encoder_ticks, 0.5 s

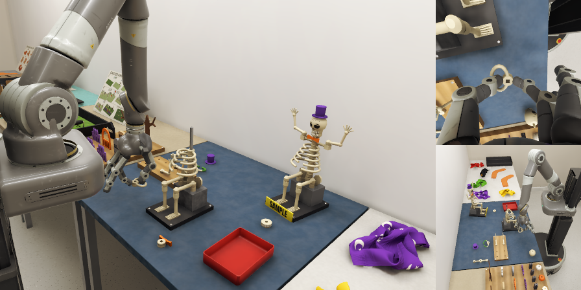R joints -19 33 19 135 -34 21 -117, 337 221 98, -5 0 -100, -100 8 5, 18, tips 0 -23 175, 30 100 174, 0 18 176, -30 108 170. Torso joints 834. Base. Camera -13 -755 636, 54 76 -37, 82 -56 5
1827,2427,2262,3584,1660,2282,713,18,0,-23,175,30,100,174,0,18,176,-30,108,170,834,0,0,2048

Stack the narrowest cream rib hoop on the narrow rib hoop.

1891,2327,2279,3582,1812,2363,862,4,0,-10,170,30,94,177,0,-1,169,-30,101,174,834,0,0,2048
